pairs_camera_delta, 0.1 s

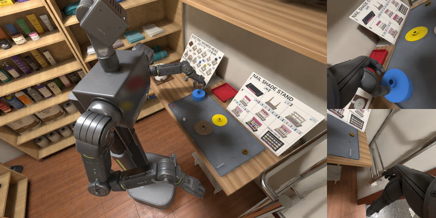R 127 352 723, 11 65 75, 96 14 -26, 81, tips 13 -10 103, 18 89 104, 3 90 105, -11 90 102, -24 88 86. L 263 -159 1186, 11 65 76, -98 -3 18, 37, tips 12 -15 104, 20 -64 105, 5 -65 105, -8 -34 55, -18 -33 50. Base. Camera 925, -11 -65 -75

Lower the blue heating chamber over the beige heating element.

R: position x=+0 y=+0 z=+0 thumb thumb_x=+0 thumb_y=+0 thumb_z=+0 | L: position x=+5 y=+16 z=+18 rotation rx=+0.0 ry=+0.2 rz=+0.3 grip=-1 thumb thumb_x=+0 thumb_y=+0 thumb_z=+0 ring ring_x=+0 ring_y=+0 ring_z=+0 little little_x=+0 little_y=+0 little_z=-1 | base forward=+0 left=+0 turn_left=+0.0
